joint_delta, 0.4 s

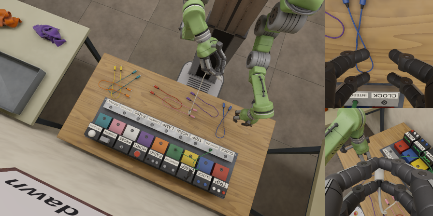R joints -11 -30 96 94 103 -150 136, 394 18 508, 39 69 -61, 87 -49 0, 0, tips 18 -4 146, 18 5 146, -18 10 145, -18 -9 145. L joints 13 -27 74 66 61 -149 -42, 437 277 166, 0 0 -100, 0 100 0, 24, tips 18 20 147, 18 -20 147, -18 -20 147, -18 20 147. Torso joints 783. Base. Camera 802 -61 1237, -23 -10 -97, -39 92 0

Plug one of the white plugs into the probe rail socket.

R500499501501501499501500t500525484i500464474m500467479r500533478 L500499501500500500500499t500500500i500500500m500501500r500499500
